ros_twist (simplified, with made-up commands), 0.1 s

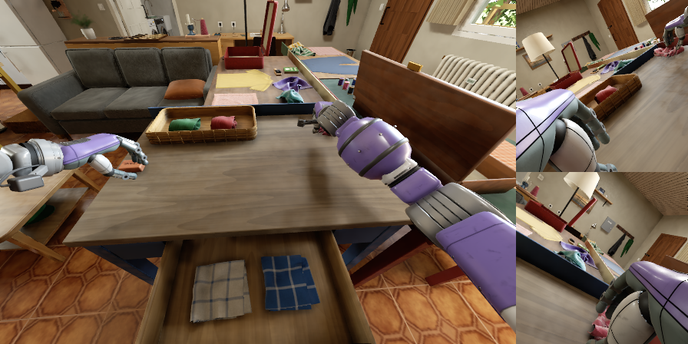R 762 -274 872, 46 -13 -88, 84 -24 48, 36, tips 15 22 124, 21 72 125, 4 73 125, -13 74 122. L 535 271 907, 25 -27 -93, -85 39 -34, 26, tips 15 -26 124, 21 -67 126, 4 -68 125, -13 -68 122. Base. Head -5 45. Camera 195 -7 1207, 70 -6 -71, -9 -100 0

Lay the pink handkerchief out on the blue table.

right_twist: {linear: {x: 0.082, y: -0.071, z: -0.006}, angular: {x: -0.04, y: 0.13, z: 0.08}}
right_gripper: {position: 0.040}
right_thumb: {thumb_x: 0.000, thumb_y: 0.000, thumb_z: 0.000}
right_index: {index_x: 0.000, index_y: 0.000, index_z: 0.000}
right_middle: {middle_x: 0.000, middle_y: 0.000, middle_z: 0.000}
right_ring: {ring_x: 0.000, ring_y: 0.000, ring_z: 0.000}
left_twist: {linear: {x: 0.000, y: 0.000, z: 0.000}, angular: {x: 0.00, y: 0.00, z: 0.00}}
left_gripper: {position: 0.026}
left_thumb: {thumb_x: 0.000, thumb_y: 0.000, thumb_z: 0.000}
left_index: {index_x: 0.000, index_y: 0.000, index_z: 0.000}
left_middle: {middle_x: 0.000, middle_y: 0.000, middle_z: 0.000}
left_ring: {ring_x: 0.000, ring_y: 0.000, ring_z: 0.000}
cmd_vel: {linear: {x: 0.000, y: 0.000}, angular: {z: 0.00}}
head: {pan: 0.00, tilt: 0.00}
